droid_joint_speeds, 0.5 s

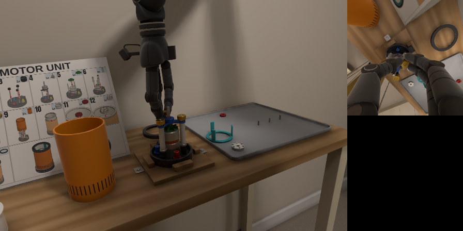R joints 94 25 -117 119 -66 -8 -122, 586 -58 136, -1 0 -100, 56 -83 0, 8, tips 0 -18 176, 15 8 175, -15 17 178. Torso joints 908. Base. Camera 163 308 307, 68 -66 -32, -71 -70 -7

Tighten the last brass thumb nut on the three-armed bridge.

[-0.09, 0.06, 0.12, 0.00, -0.12, -0.04, 1.76, 1.00, 0.000, 0.015, -0.008, 0.000, -0.012, -0.005, 0.000, -0.016, -0.007, 0.000, 0.000, 0.000, 0.000]
